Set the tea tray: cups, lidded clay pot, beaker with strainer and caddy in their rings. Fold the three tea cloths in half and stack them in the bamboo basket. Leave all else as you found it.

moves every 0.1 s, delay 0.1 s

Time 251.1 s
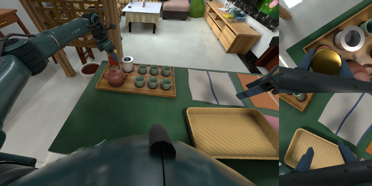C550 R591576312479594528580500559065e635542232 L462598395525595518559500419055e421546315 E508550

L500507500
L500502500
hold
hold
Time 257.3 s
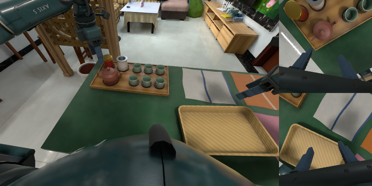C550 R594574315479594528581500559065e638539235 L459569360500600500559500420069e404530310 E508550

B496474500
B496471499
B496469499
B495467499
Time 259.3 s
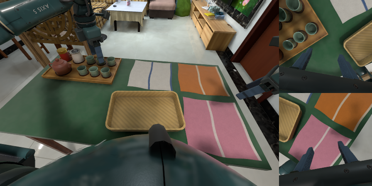C549 R591575320479594528580500559065e635540239 L455570364500600500560500420069e402531313 E508550

B496468499
B496470499
B496471499
B496474500
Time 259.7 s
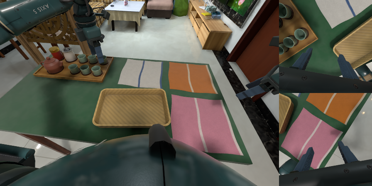C550 R591574315479594528580500560065e634539235 L455569359500600500560500420069e400530309 E508550

B497477500
B497480500
B497482499
B497485499
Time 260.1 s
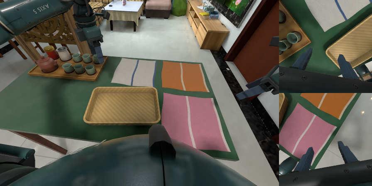C550 R592574314479594528580500559065e636539234 L456569358500600500560500420069e402530308 E508550

B498487499
B499491500
B500494500
hold
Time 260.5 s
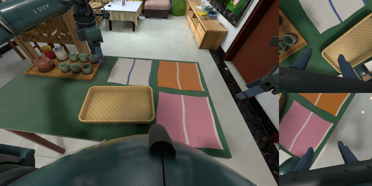C550 R592575313479594528581500559065e635541232 L456570358500600500559500419069e403531308 E508550

hold
hold
E501501
E509505
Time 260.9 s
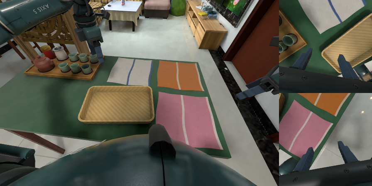C550 R592575313479594528581500559065e636541232 L456570358500600500559500419069e403531308 E508550

E517509
E518509
hold
hold
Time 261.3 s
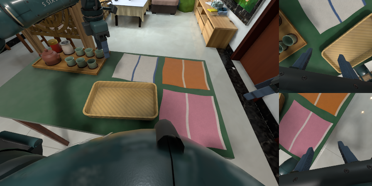C551 R594576313481594529583500555065e634542230 L461572364500600500556500417069e405533316 E512552

hold
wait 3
R499500500500500500496 L500500500500500500497
R496501503 L500502501
R492502506499500499496 L501504502500500500497
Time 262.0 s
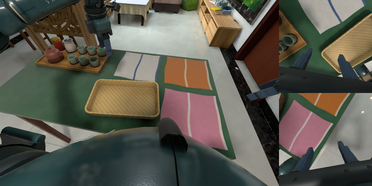C551 R595576311481594529584500554061e634542228 L463571365500600500554500416066e407533318 E512552

R484504512498500498500 L502508504500500500497
R476505517497500498496 L502511506
R470507522496500498500 L502515509500500500497
R467508524495500497496 L503516509500499500500
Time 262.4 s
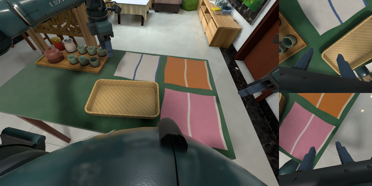C551 R589578316483595527584500554053e633544237 L464574366500600500554500416063e408534319 E512552

R464509526495499497500 L504517509500499500497
R464508526496499497496 L503517509
R465507525496500497500 L503517510500500500497
R464507525496500497496 L503517510
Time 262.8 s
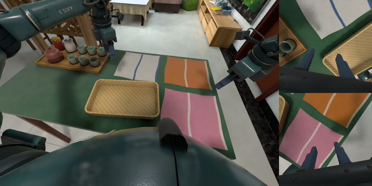C551 R573581328487597519584500554045e624549264 L465582371500600500555500416054e411537321 E512552

R464508526496500496500 L504517509500500500497
R465508526496500496497 L503517509
R465508525495499497500 L503516508501499500497
R465508525495499497500 L503515507
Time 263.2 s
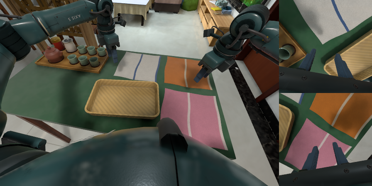C551 R559584337492599513584500554038e614550278 L467589374499600499555500416051e414539322 E512552

R464508525496500497500 L502515506500500500497
R465508525496500497500 L501515506
R466508525496500497500 L502514504500500500497
R466508525497500497500 L501513503
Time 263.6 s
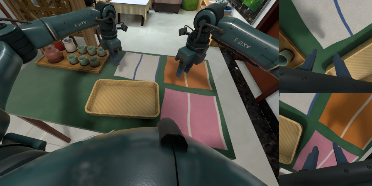C551 R543588349497600504584500555038e593548295 L468596377500600500555500417042e417543323 E512552

R469511523498499498500 L501512502501500499497
R473514520498499499500 L500511501
R479518516 L500510500500500500500
R483519513 L500510500
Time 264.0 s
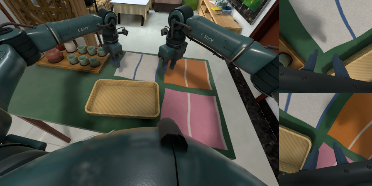C551 R531593358500600500583500555038e580548301 L468600378500600500555500417039e417544323 E512552

R486519512 L500510500
R487519511 L500510500
R487519510 L500510500
R487518510 L500510500
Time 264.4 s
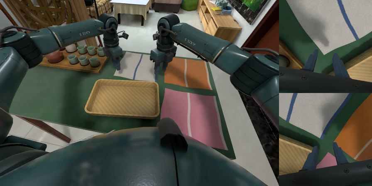C551 R525601363500600500583500555038e570550303 L468605378500600500555500417039e417546323 E512552

R488516509 L500509500
R490514508 L500507500
R493510506 L500504500
R495507504 L500503500
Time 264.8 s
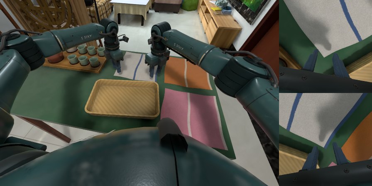C551 R520607367500600500583500555038e561552303 L468608378500600500555500417039e417548323 E512552

hold
hold
L501500500
hold
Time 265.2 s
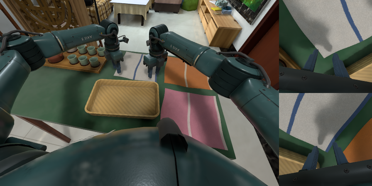C551 R519609368500600500583500555038e558552303 L468609378500600500555500417039e418548323 E512552

hold
hold
R500501500 L500501500
R500503500 L500502500
R499505499 L500505499
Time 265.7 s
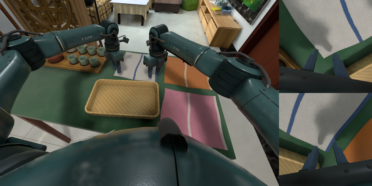C551 R519610368500600500583500555038e558552303 L468610378500600500555500417039e418548323 E512552

R499507498500500499500 L501508499
R499509498 L501510499
R499510498 L501510499500499500500
R499509499 L501508499
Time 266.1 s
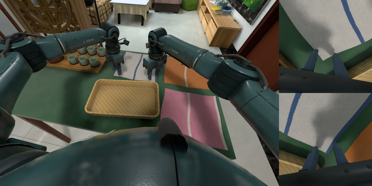C551 R518613367500600500583499555038e558554303 L468613378500600500555500417039e418550323 E512552

R499507500 L501506500
R500505500 L500505500
R500504500 L499504500
L499503500
